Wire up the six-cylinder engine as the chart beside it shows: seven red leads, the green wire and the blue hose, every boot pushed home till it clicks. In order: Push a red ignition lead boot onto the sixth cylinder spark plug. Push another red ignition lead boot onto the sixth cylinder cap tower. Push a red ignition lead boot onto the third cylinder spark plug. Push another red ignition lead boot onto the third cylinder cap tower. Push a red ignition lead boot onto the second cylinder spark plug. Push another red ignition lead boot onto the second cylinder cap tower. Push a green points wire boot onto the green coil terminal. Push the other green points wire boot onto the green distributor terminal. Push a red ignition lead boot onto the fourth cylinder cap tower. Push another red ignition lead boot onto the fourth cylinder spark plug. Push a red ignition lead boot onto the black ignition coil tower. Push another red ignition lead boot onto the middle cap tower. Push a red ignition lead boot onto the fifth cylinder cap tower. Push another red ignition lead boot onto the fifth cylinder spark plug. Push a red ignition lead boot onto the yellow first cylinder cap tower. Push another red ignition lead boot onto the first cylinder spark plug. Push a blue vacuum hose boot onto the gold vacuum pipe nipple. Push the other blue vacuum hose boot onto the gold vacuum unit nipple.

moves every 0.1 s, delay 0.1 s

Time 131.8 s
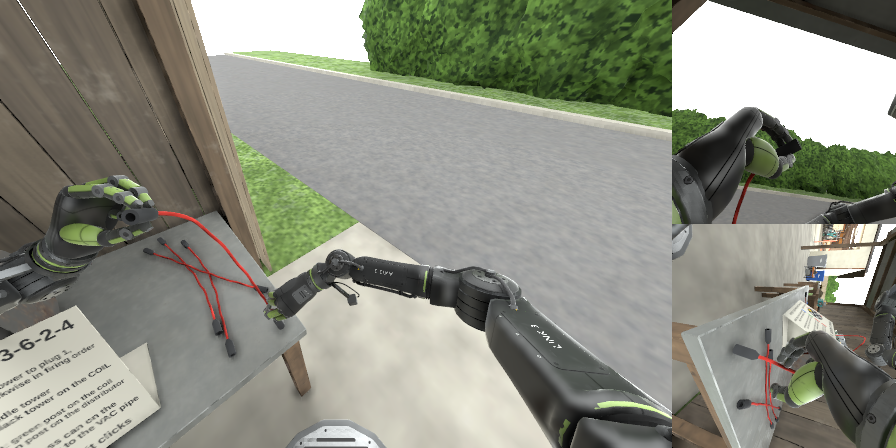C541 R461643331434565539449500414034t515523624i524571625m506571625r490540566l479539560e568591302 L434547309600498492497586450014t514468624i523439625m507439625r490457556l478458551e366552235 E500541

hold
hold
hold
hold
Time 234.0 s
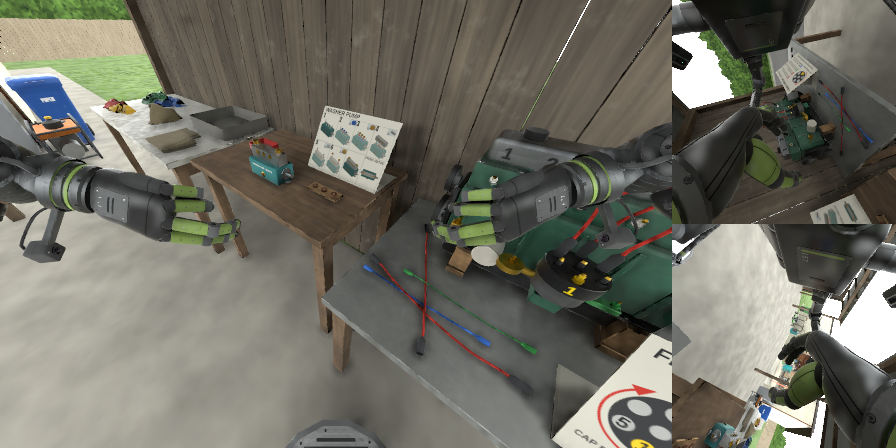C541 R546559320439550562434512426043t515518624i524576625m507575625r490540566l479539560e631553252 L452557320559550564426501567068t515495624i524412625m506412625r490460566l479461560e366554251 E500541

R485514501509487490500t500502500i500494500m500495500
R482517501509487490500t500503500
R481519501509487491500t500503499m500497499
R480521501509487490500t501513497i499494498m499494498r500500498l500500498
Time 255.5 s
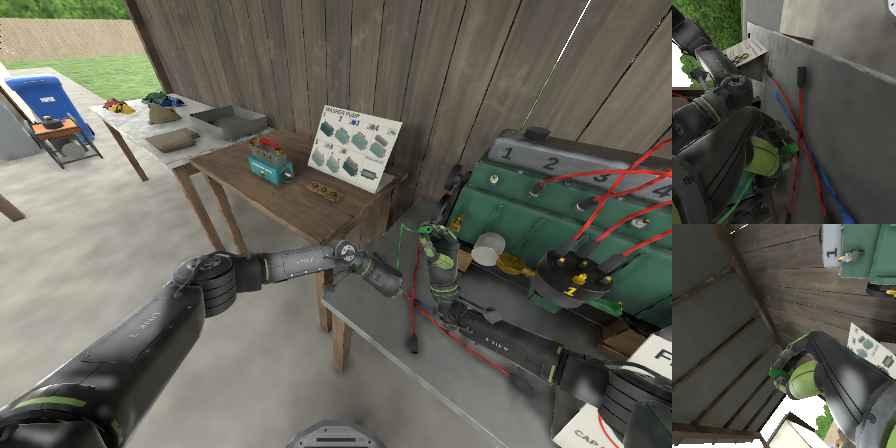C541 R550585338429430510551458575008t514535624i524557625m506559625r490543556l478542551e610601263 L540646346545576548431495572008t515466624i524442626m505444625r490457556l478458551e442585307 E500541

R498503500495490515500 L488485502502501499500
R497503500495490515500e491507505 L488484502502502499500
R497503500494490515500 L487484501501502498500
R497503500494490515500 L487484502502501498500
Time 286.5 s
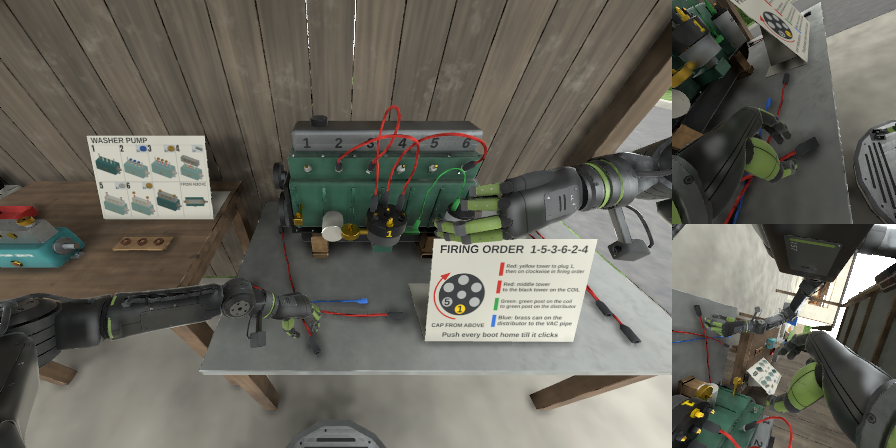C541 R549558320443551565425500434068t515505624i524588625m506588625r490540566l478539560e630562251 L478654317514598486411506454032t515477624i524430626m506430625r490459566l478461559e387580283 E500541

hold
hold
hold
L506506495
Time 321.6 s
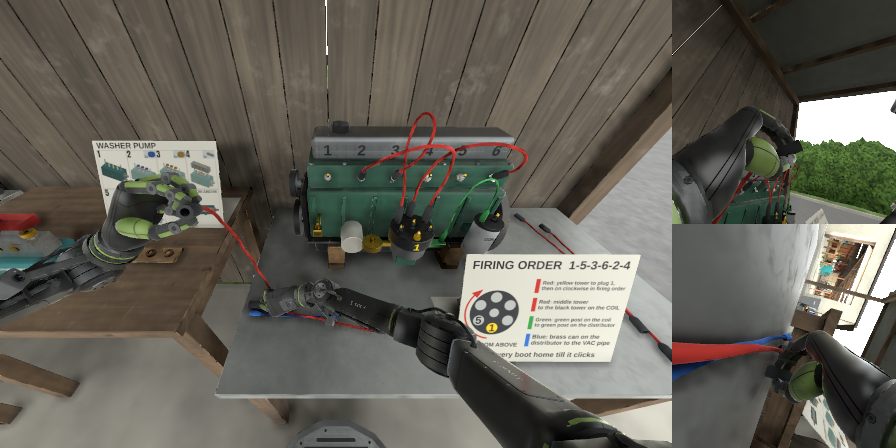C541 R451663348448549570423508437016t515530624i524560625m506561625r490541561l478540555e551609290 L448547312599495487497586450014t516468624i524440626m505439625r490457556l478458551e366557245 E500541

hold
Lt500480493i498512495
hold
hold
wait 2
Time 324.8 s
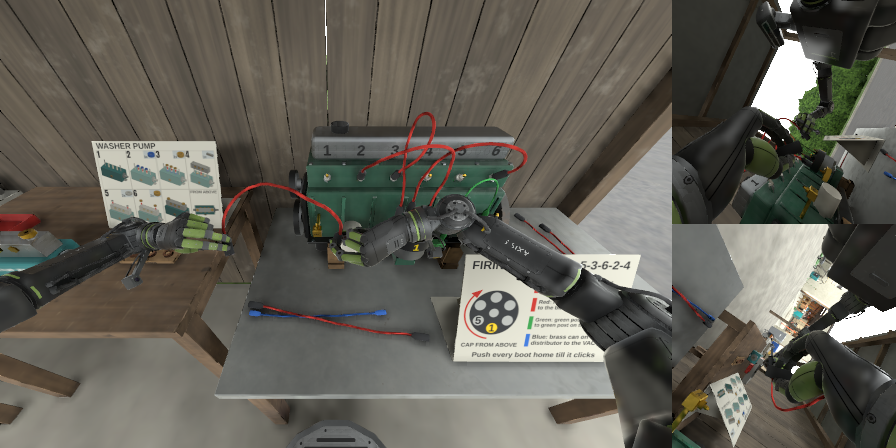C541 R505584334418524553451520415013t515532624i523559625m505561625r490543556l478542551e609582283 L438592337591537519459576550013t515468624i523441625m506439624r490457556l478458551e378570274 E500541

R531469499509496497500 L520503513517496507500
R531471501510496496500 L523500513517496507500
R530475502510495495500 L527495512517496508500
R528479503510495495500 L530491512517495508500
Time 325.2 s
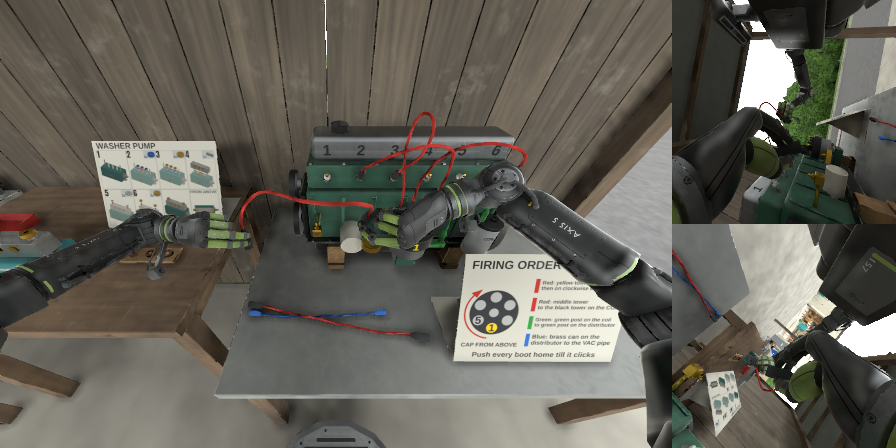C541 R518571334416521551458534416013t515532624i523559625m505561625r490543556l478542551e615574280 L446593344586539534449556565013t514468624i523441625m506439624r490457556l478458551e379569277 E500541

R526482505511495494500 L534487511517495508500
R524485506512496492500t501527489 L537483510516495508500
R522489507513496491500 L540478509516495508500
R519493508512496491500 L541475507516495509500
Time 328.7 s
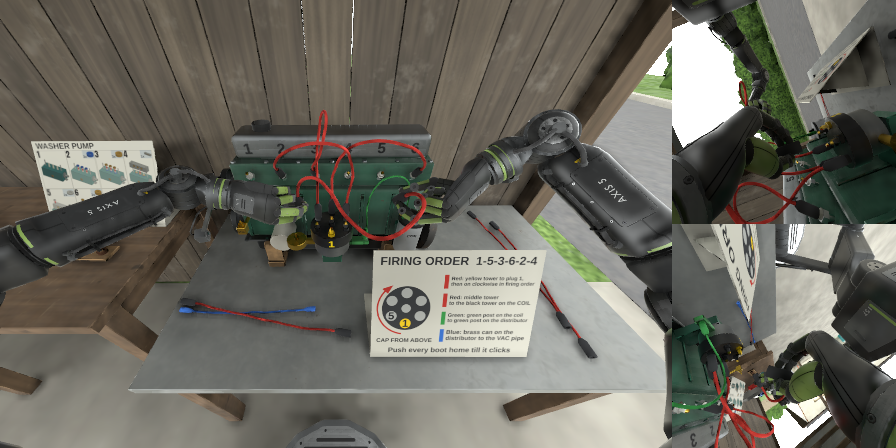C541 R534564340415524547478565427013t514532624i523559625m505561625r490543556l478542551e614565281 L477576353567536565429503571013t515468624i523441625m506439625r490457556l478458551e380558283 E500541

R500499499
hold
hold
hold
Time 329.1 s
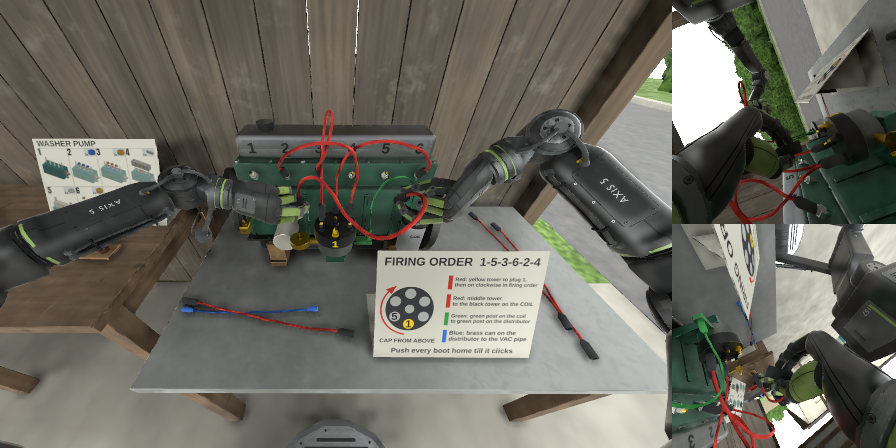C541 R535564340415525547479565427013t514532624i523559625m505561625r490543556l478542551e617565280 L478576353567536565429504571013t515468624i523441625m506439625r490457556l478458551e383557283 E500541

hold
hold
R498500502 L509503503498500499500
R496502507500501499500 L522506507495501498500
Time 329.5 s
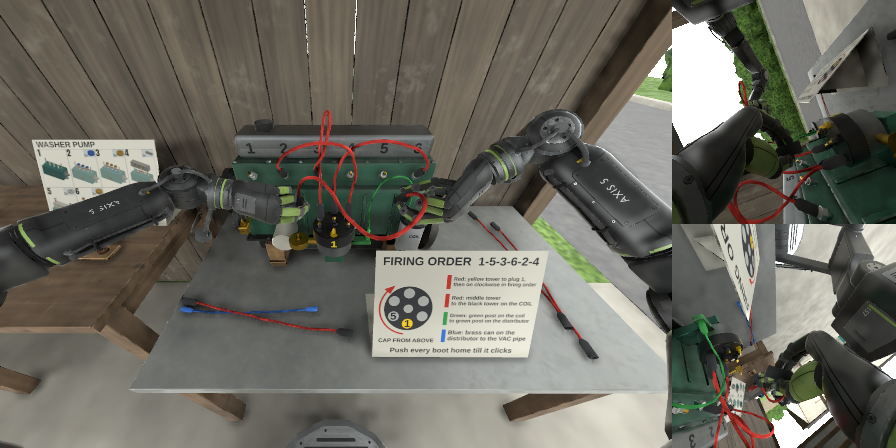C541 R535564340415525547479565427013t514532624i523559625m505561625r490543556l478542551e616565280 L478576353567536565429503571013t515468624i523441625m506439625r490457556l478458551e382557283 E500541

R489502514500503498500 L533507509494501498500
R482500521500503497500 L538507509495500499500
R476498523500503495500 L539508507498499500500
R474496522500504495500 L536509506500498500500
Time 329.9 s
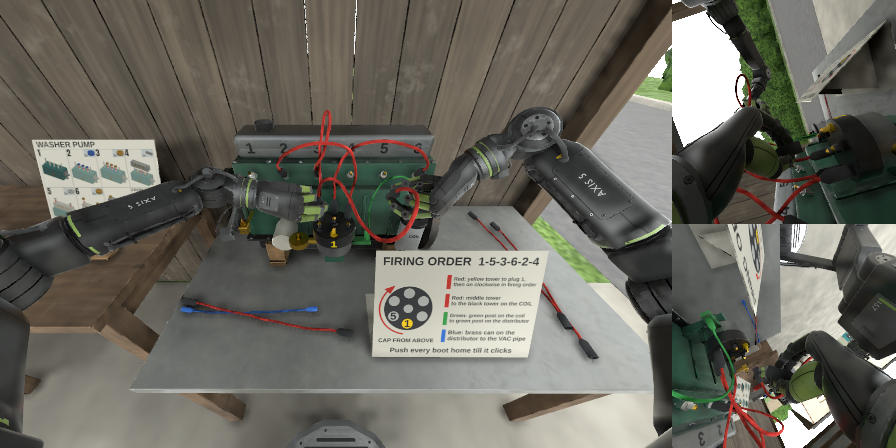C541 R531565347417527549478565427013t514532624i523559625m505561625r490543556l478542551e612565286 L491580357568539562430510571013t515468624i523441625m506439625r490457556l478458551e391559292 E500541

R478496518500504495500 L529509504500498500500
R484496513500503496500 L522510503501498501500
R490497507 L515510503t506471488i498514495
R496498502501501499500t504529488i498485494 L509509502
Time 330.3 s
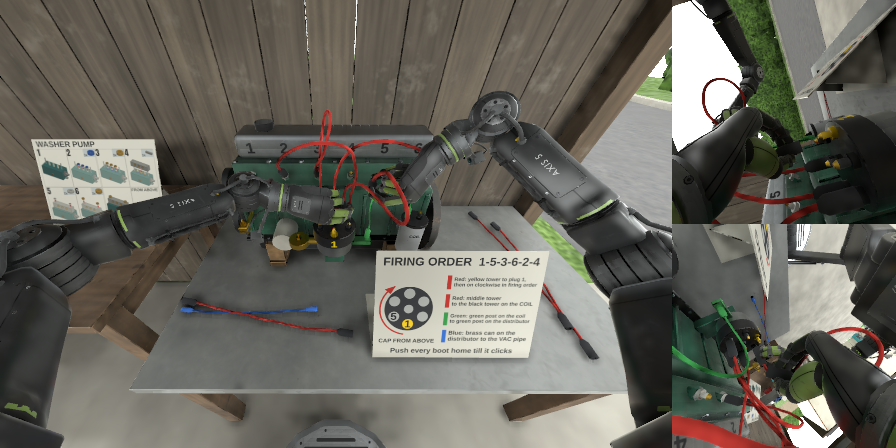C541 R522564355422533553480566428013t514532624i523559625m505561625r490543556l478542551e603561294 L504584360566540564428510569013t515468624i523441625m506439625r490457556l478458551e399560299 E500541

R499499500
R499499499500501500500 L500500500
R499499498 L499499499
hold
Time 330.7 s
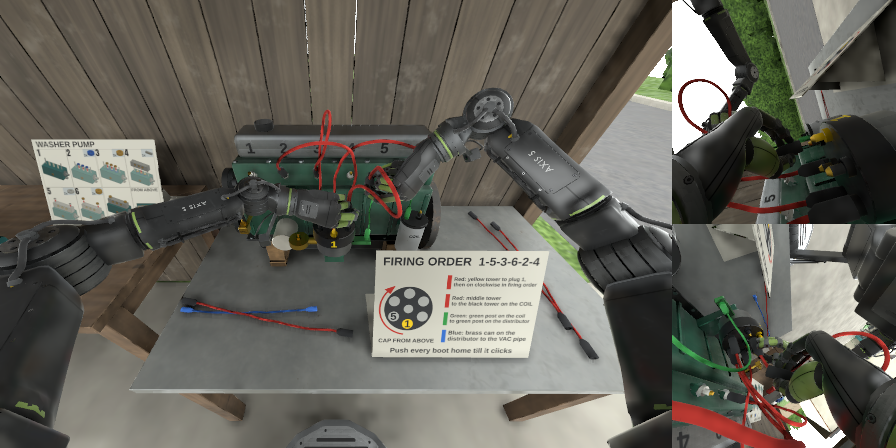C541 R521564357423534554479567429012t514532624i524559625m505561625r490543556l478542551e601560295 L506587361566539564428509569013t516468624i524441626m506439625r490457556l478458551e401562300 E500541

hold
hold
L500499499500500502500
L500500499499501505500
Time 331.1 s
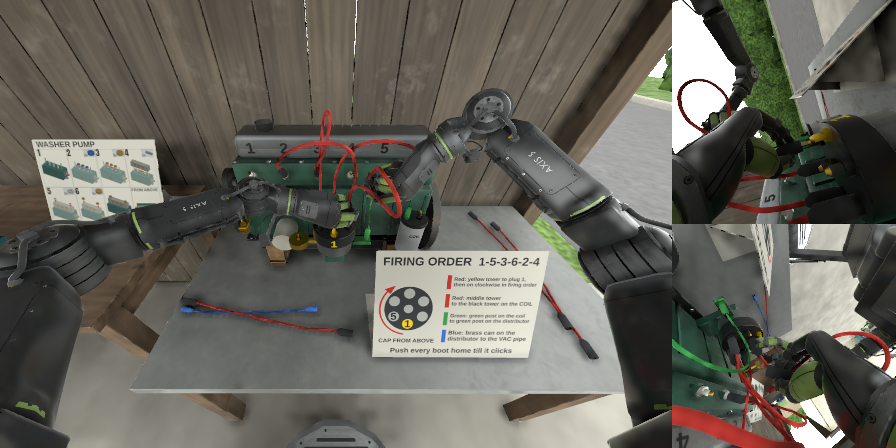C541 R521564356423534554479567428012t514532624i524559625m505561625r490543556l478542551e602560295 L506587360566540564428509569013t516468624i524441626m506439625r490457556l478458551e401562300 E500541

L500500499499502507500
L500501499499502508500
L500501498498502508500
L499501499498501507500
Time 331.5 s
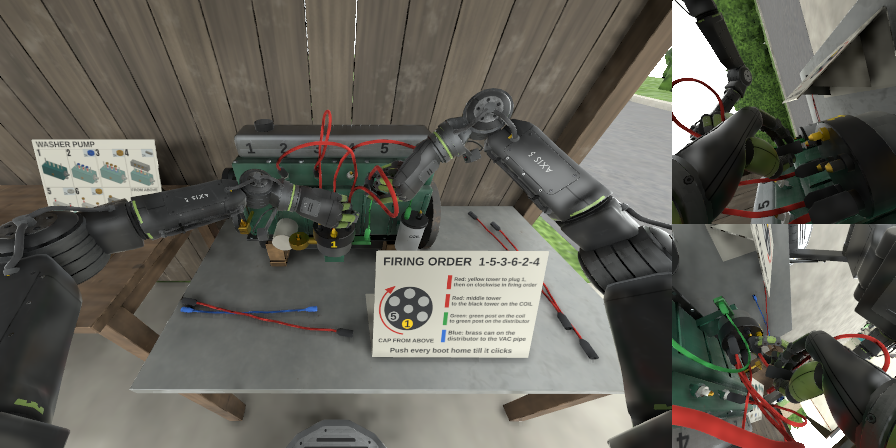C541 R521564356423534554479567428012t514532624i524559625m505561625r490543556l478542551e602560295 L507588360563547562429502571013t516468624i524441626m506439624r490457556l478458551e403557302 E500541

L499501499498501506500
L500502498
L500503498
L499504499
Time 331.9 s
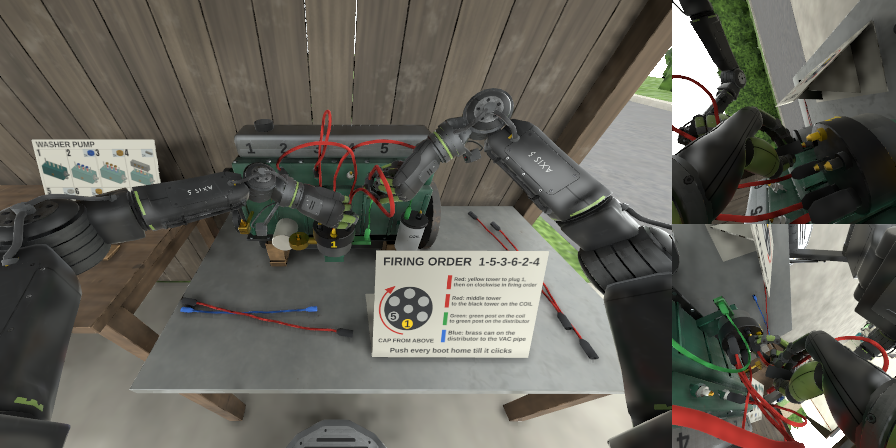C541 R521564356423534554479567428013t514532624i524559625m505561625r490543556l478542551e602560295 L506590360560553560430499571013t516468624i524441626m506439624r490457556l478458551e405553303 E500541

L499499499
hold
hold
L500499499
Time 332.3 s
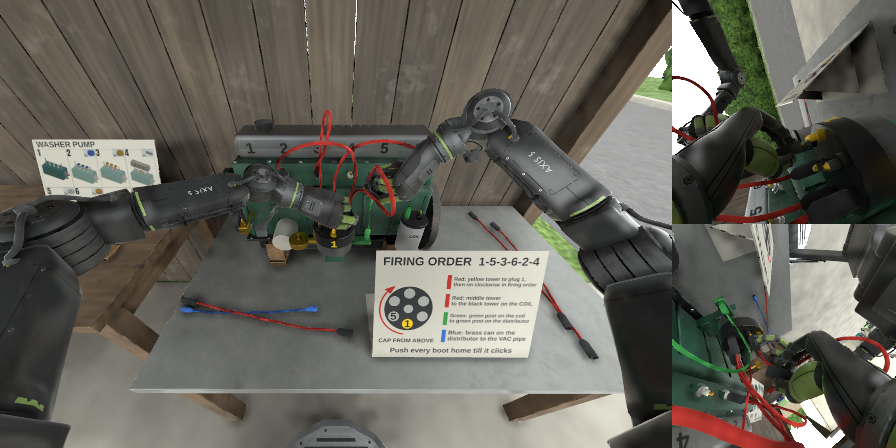C541 R521564356423534554479567428013t514532624i524559625m505561625r490543556l478542551e602560295 L506590360560553560430499571013t515468624i524441626m506439624r490457556l478458551e405553303 E500541

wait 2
L500497499
L500495499
L500495499
hold
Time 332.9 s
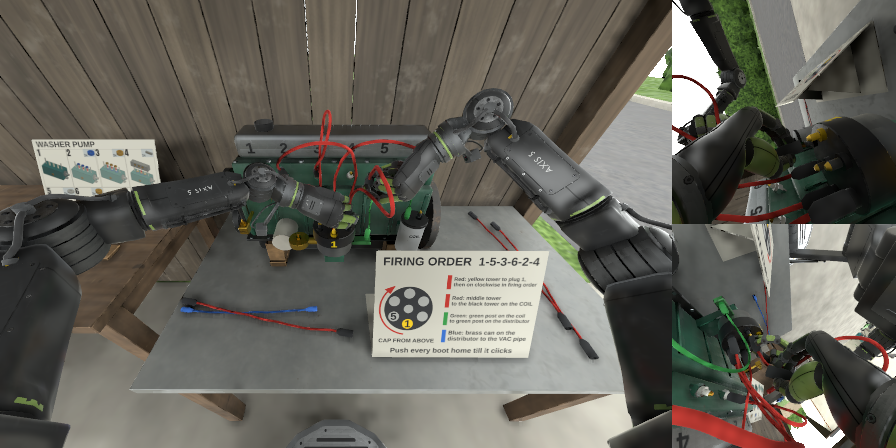C541 R521564356423534554479567428012t514532624i524559625m505561625r490543556l478542551e602560295 L506589360560553560430499571013t516468624i524441626m506439624r490457556l478458551e405552303 E500541

hold
hold
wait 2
L500499499501500499500
L501499499501499496500
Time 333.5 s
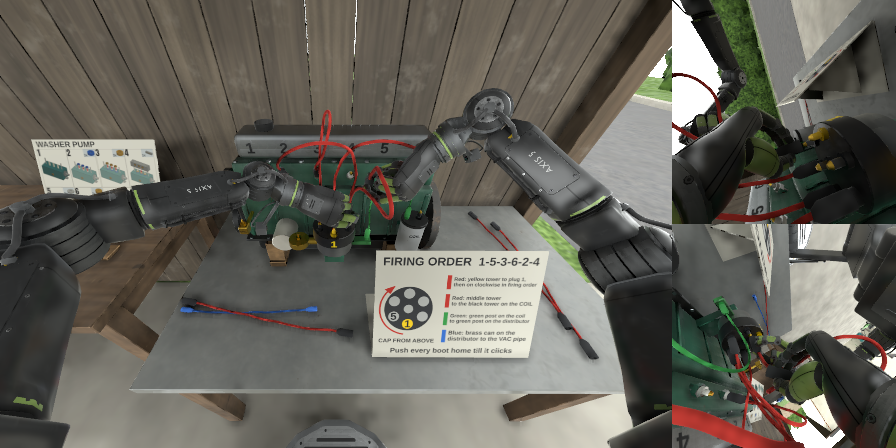C541 R521564356423534554479567428012t514532624i524559625m505561625r490543556l478542551e602560295 L506589360560553560430499571013t516468624i524441626m506439624r490457556l478458551e405552303 E500541

L502499500501498494500
L502499500502498493500
L501501500501499495500
L500502500
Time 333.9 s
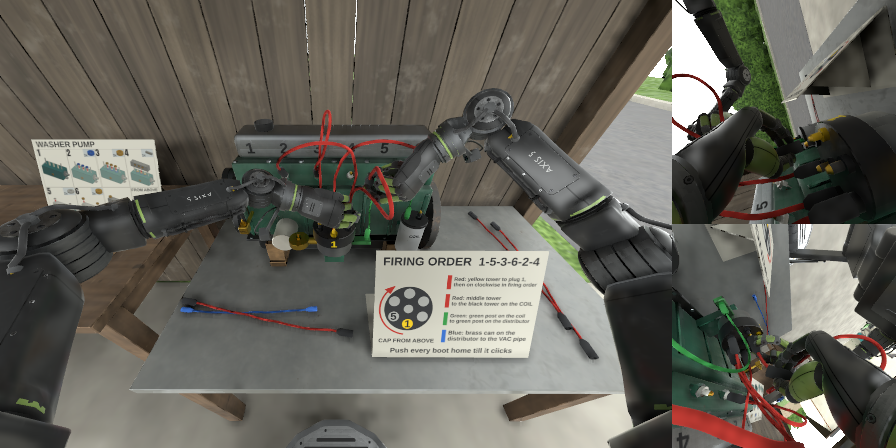C541 R521564356423534554479567428012t514532624i524559625m505561625r490543556l478542551e602560295 L507589361563546562429504570013t516468624i524441626m506439624r490457556l478458551e404556302 E500541

L500502499501500499500
L500503498
L500504499500500500500
L500503499
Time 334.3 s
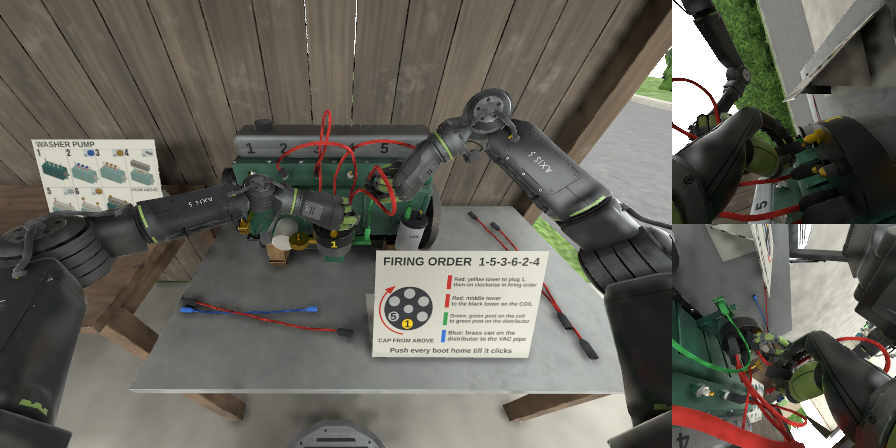C541 R521564356423534554479567428013t514532624i524559625m505561625r490543556l478542551e602560295 L507590361564545562429504570013t516468624i524441626m506439624r490457556l478458551e404559302 E500541

L500503499
L500504499
L500504499
L501504499
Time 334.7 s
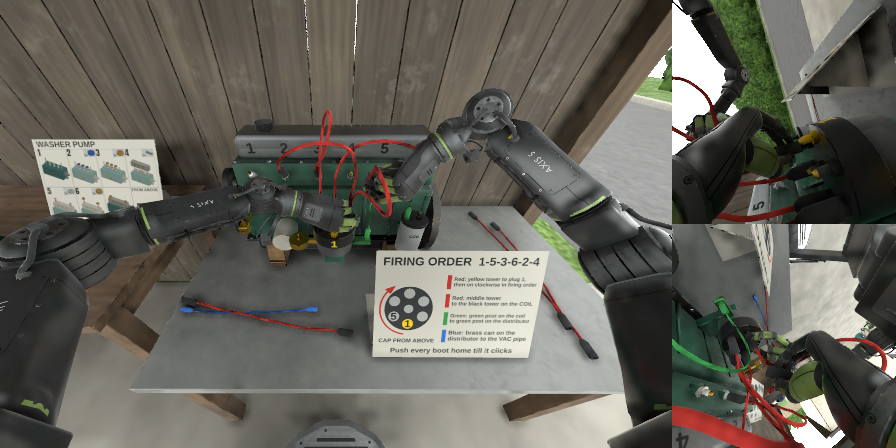C541 R521564356423534554479567429013t514532624i524559625m505561625r490543556l478542551e602560295 L507592361564545562429504570013t515468624i524441626m506439624r490457556l478458551e404560302 E500541

L500499499
hold
L501498499
hold
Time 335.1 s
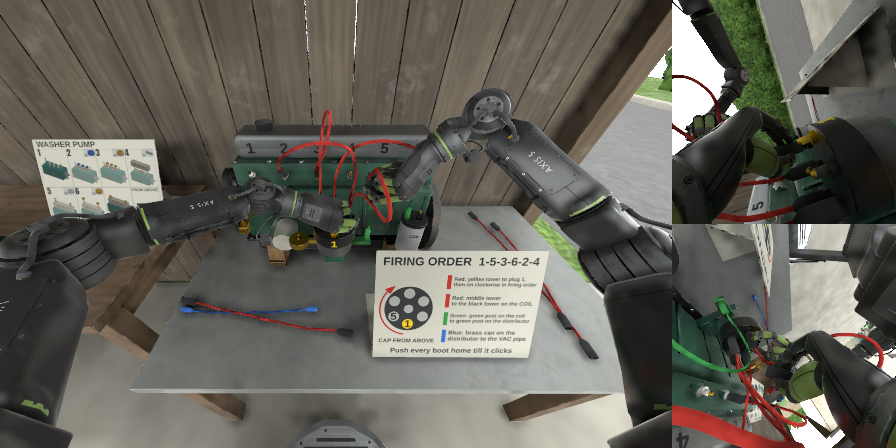C541 R521564356423534554479567428012t514532624i524559625m505561625r490543556l478542551e602560295 L507592361564546562429504570013t515468624i524441626m506439624r490457556l478458551e404560302 E500541

hold
hold
hold
hold
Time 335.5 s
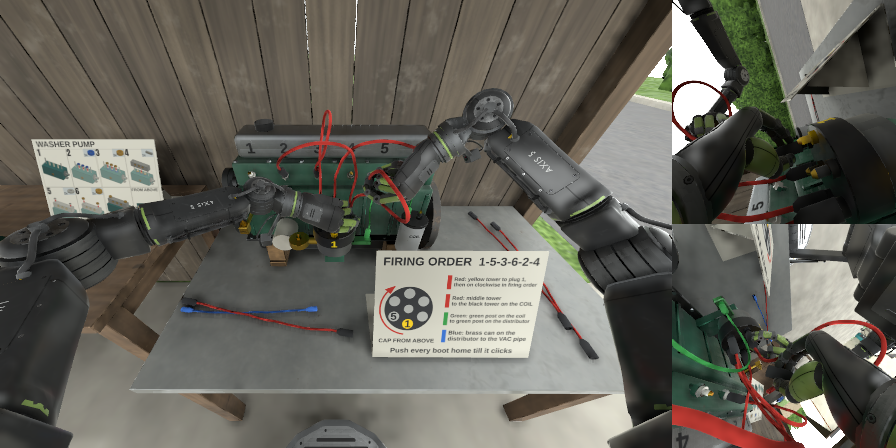C541 R521564356423534554479567428012t514532624i524559625m505561625r490543556l478542551e602560295 L507592361564546562429504570013t515468624i524441626m506439624r490457556l478458551e404560302 E500541

L500500498498498495500t505468485i496517493m499513494
L499502497497496491500t506465483i496518492m499515493
L499504497498497493500
L500506498t508465483
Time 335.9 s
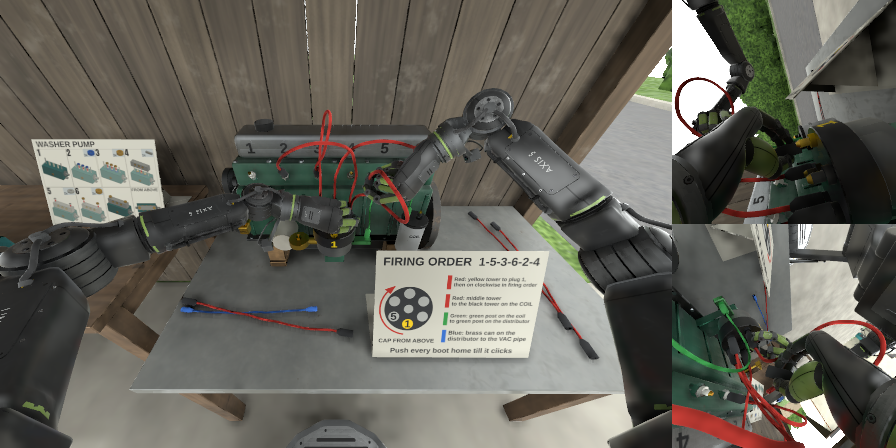C541 R521564356423534554479567428012t514532624i524559625m505561625r490543556l478542551e602560295 L507593361565542564427511567013t513468624i523442625m505438625r490457556l478458551e403563301 E500541

L501508499m500516492
L501509499t509465483
L500509499
L500511499
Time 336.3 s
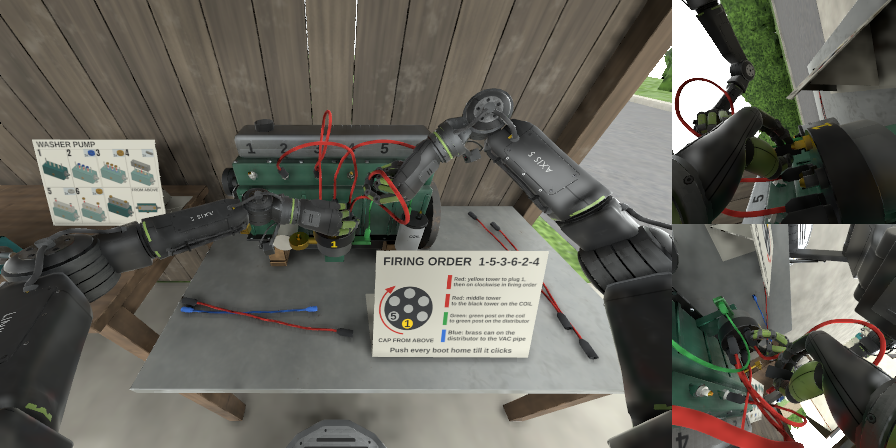C541 R521564356423534554479567429012t514532624i524559625m505561625r490543556l478542551e602560296 L507594361565541564427512567013t512467624i523442625m505438625r490457556l478458551e403566300 E500541

L500513499
L500514500t512465483m500518491
L500514500
L500510500
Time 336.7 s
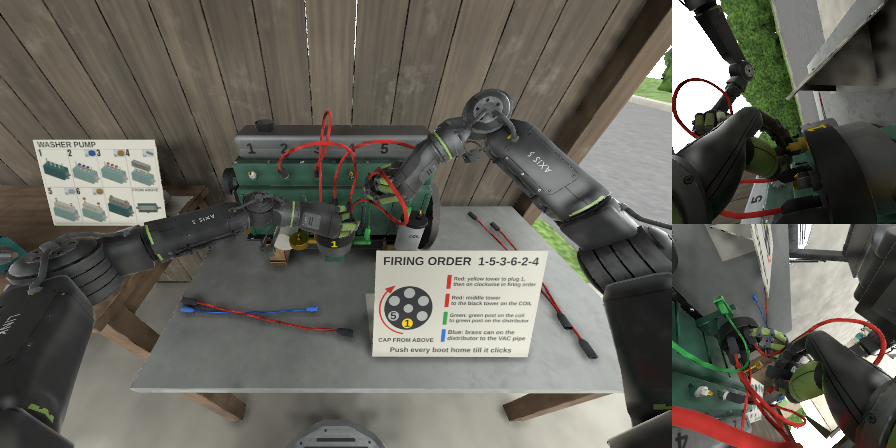C541 R521564357423534554479567429012t514532624i524559625m505561625r490543556l478542551e602561296 L507596361565540564427512567012t510467623i523442625m506437625r490457556l478458551e403568301 E500541

L500506500t509466484
L500501500
L500498499
L500496499
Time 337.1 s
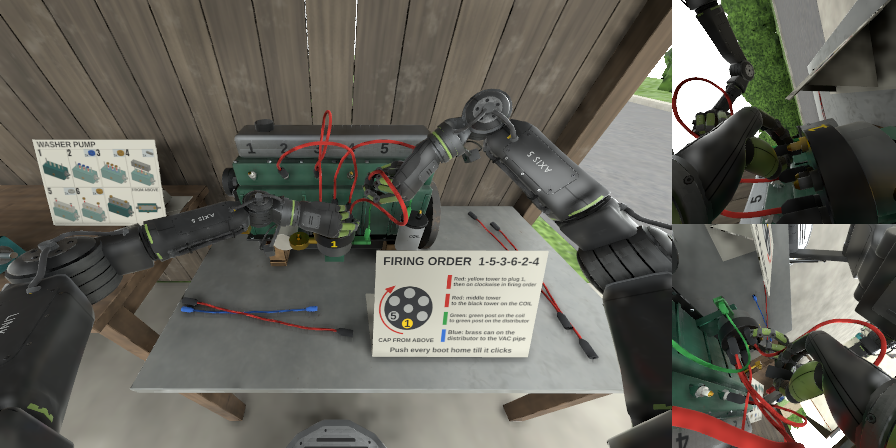C541 R521564357423534554479567428012t514532624i524559625m505561625r490543556l478542551e602561296 L507595361565541564427512567012t511467623i523442625m507438625r490457556l478458551e403567300 E500541

L500496499
hold
hold
hold
Lt505473489i498513495m498513494
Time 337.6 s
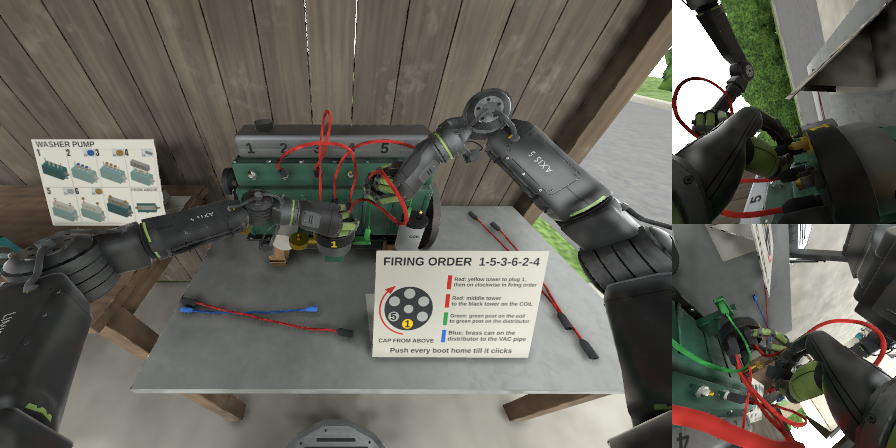C541 R521564356423534554479567428012t514532624i524559625m505561625r490543556l478542551e602560295 L507595360565542563427512567013t512467624i524442625m507438625r490457556l478458551e402566300 E500541

L500496498t501490497i499505498m499505498
L499496498t500501500i500499500m500499500
L498495497t500503500i499497500m501497500
L491491490t500504500i500495500m501495500
L482488481t501516500i500482500m500483500r500500503l500502504
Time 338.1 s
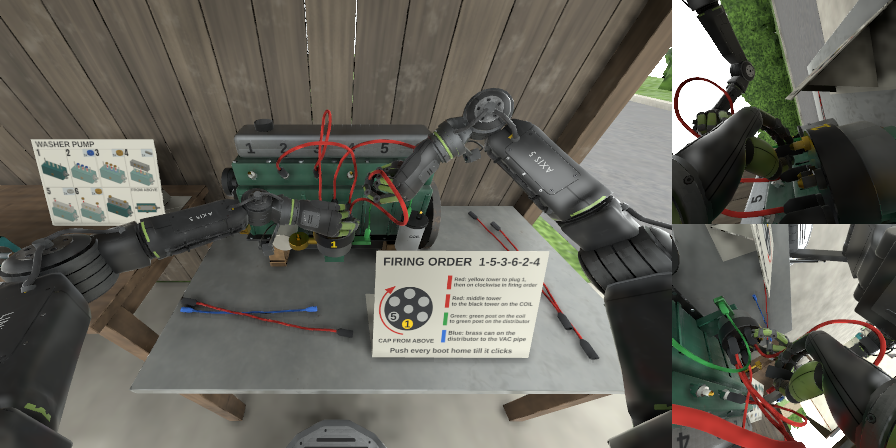C541 R521564356423534554479567428012t514532624i524559625m505561625r490543556l478542551e602560295 L507594360565542564427512567018t512470624i524440625m507436625r490457556l478458551e402566299 E500541

L473484473t502526500i500473500m500475500r500501504l500501503
R499500499 L469481469t502521500m499482500r500502507l501502505
R500503497502499499500 L470482470500500500500t501511500r500501504l500500503
R502509496504498499500 L475484474r500499504l500500503
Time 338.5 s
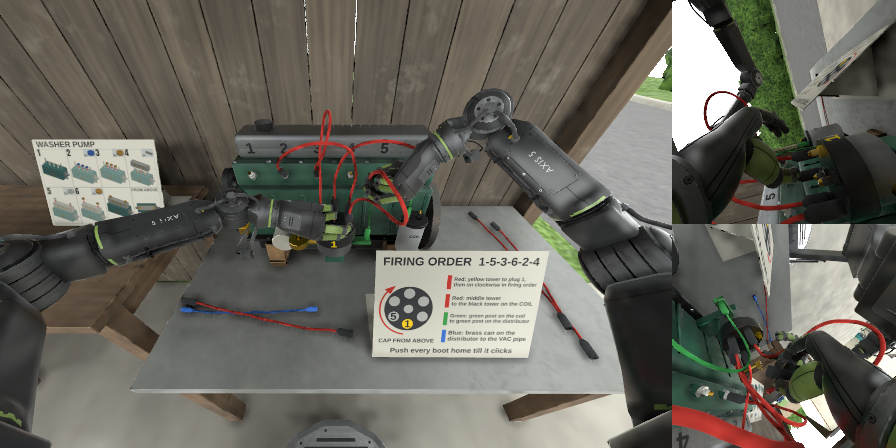C541 R521564356423534554479567428012t514532624i524559625m505561625r490543556l478542551e602561295 L497587350565542564426512567064t514492624i524415626m507413625r490459560l478460555e390561291 E500541

R504523495508495498500 L486490481r500500502l500500502
R505533499511493497500 L496495488501500500500r500500502
R498520516507496498500 L501499491t501499500l501500501
R488500535501500500500 L502499491r500501501l501500501
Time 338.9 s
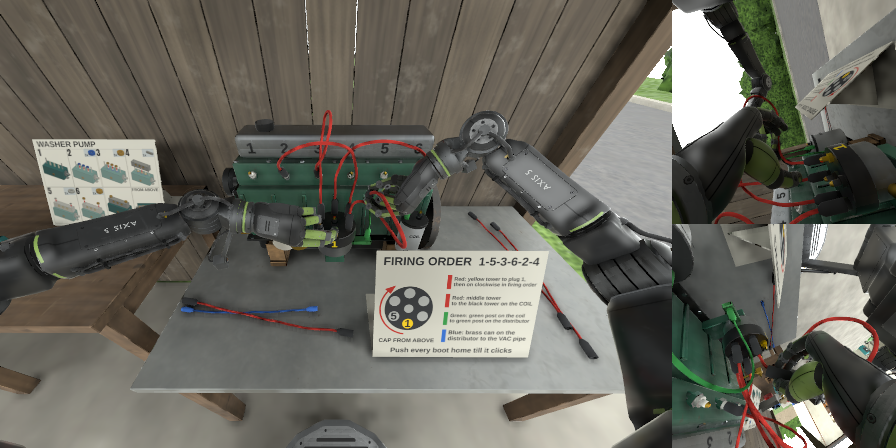C541 R522573355420530552486575435012t514532624i524559625m505561625r490543556l478542551e605565293 L490583342565541564426512567069t514495624i524412625m506412625r490459564l478460558e383558284 E500541

R482487542496503501500 L500498492r500501501
R481484539493506501500 L499498493499501500500r500501501l500501501
R483485532493506501500 L499498494
R486489527493506501500 L500498495
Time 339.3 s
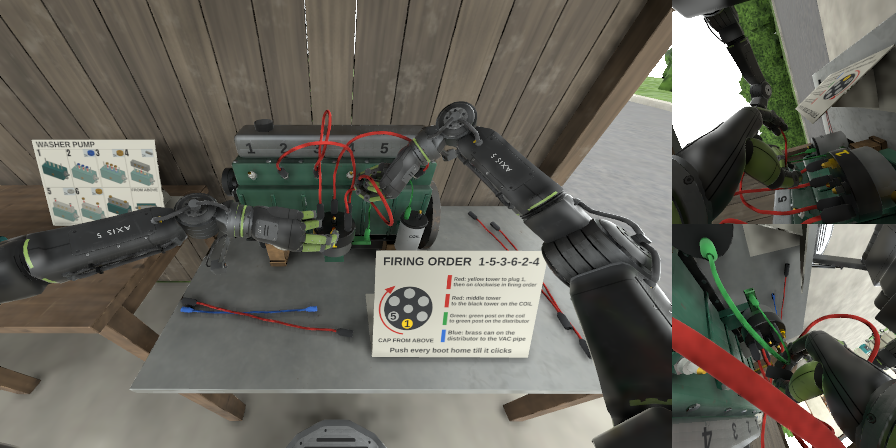C541 R517571371421532553483572433012t514532624i524559625m505561625r490543556l478542551e591561302 L490582339565541564426512567068t515495624i524412625m506412625r490460566l479460559e382558282 E500541

R491495519494505501500
R494499512496504501500 L501498498
R497500505498503501500
hold
